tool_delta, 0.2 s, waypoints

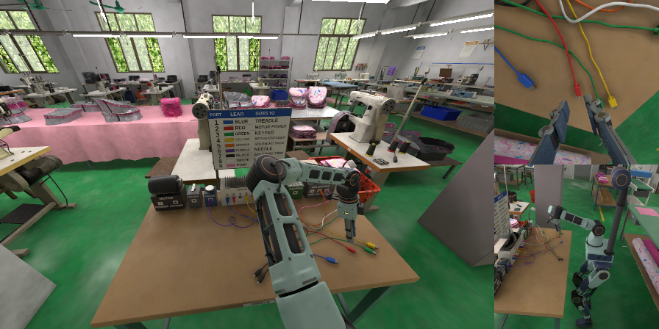R 441 628 430, 27 94 -21, 62 0 79, 30. Base. Head -6 32. Camera 722, 0 53 85, 100 0 0

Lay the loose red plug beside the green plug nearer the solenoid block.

R487505507501500507500 B500501500 E502495
